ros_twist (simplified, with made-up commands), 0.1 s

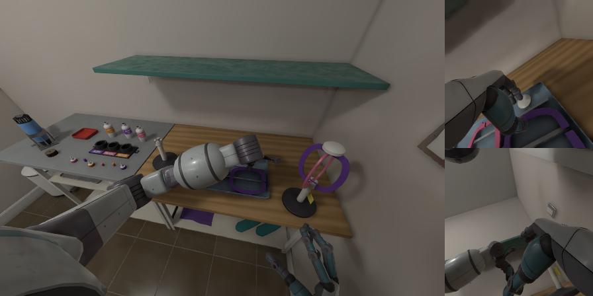R 403 -78 125, 61 79 8, 39 -39 83, 119, tips 21 -14 152, 30 130 154, 6 130 154. L 721 116 73, 13 3 -99, -97 -22 -14, 47, tips 21 -24 153, 34 -91 155, 9 -91 154. Base. Head 24 41. Camera 214 34 598, 69 31 -66, 41 -91 0

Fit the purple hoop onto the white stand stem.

right_twist: {linear: {x: 0.000, y: 0.000, z: 0.000}, angular: {x: 0.00, y: 0.00, z: 0.00}}
right_gripper: {position: 0.119}
right_thumb: {thumb_x: 0.000, thumb_y: 0.000, thumb_z: 0.000}
right_index: {index_x: 0.000, index_y: 0.000, index_z: 0.000}
right_middle: {middle_x: 0.000, middle_y: 0.000, middle_z: 0.000}
left_twist: {linear: {x: -0.011, y: -0.001, z: -0.070}, angular: {x: 0.00, y: 0.00, z: 0.00}}
left_gripper: {position: 0.042}
left_thumb: {thumb_x: 0.000, thumb_y: -0.024, thumb_z: 0.000}
left_index: {index_x: 0.000, index_y: 0.026, index_z: 0.000}
left_middle: {middle_x: 0.000, middle_y: 0.020, middle_z: 0.000}
cmd_vel: {linear: {x: 0.000, y: 0.000}, angular: {z: 0.00}}
head: {pan: 0.00, tilt: 0.00}
